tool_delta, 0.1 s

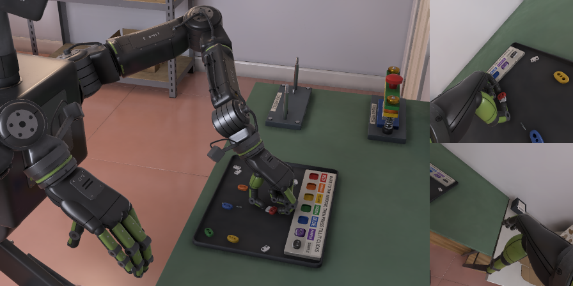R -152 578 657, 0 100 0, 94 0 -33, 96, tips 15 -12 123, 21 106 124, 4 106 125, -13 107 122, -28 104 102. L 125 785 1017, 3 100 -1, -87 3 48, 16, tips 17 -25 106, 17 -68 108, 7 -44 74, -9 -40 66, -21 -39 59. Base. Camera 789, 0 52 86, 100 0 0

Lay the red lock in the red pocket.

R500500500500500500500 L501500502500500500500t500500500i500500500m500500500r500500500l500500500 B500500500
